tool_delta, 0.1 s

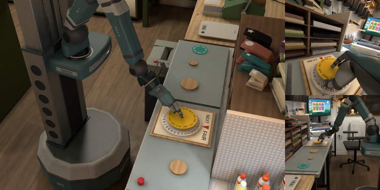R 146 945 959, 54 84 4, 32 -16 -93, 28, tips 15 18 124, 15 76 125, 6 45 62. Camera 1002, 0 67 74, 100 0 0

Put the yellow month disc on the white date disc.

R497499503500500500485t500513498i501485497m500500500
